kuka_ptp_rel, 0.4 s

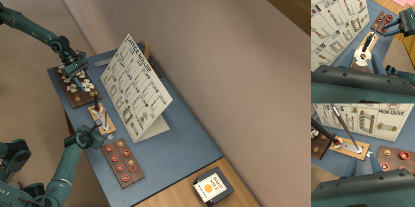R joints 104 56 -123 116 -130 32 55, 526 -177 70, 61 35 -70, 50 -87 0, 39. L joints 102 36 -107 91 -63 37 -25, 555 32 145, 26 -66 -71, -93 -37 -1, 51. Torso joints 319. Base. Camera 310 -730 1131, 39 45 -81, 85 -50 13

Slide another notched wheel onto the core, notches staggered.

R: PTP_REL {A1 -0.03, A2 8.03, A3 1.19, A4 -3.34, A5 13.79, A6 -3.06, A7 -19.96}
L: PTP_REL {A1 15.78, A2 -6.97, A3 -13.04, A4 7.49, A5 -15.10, A6 -9.28, A7 39.00}
L: GRIP(40.8)
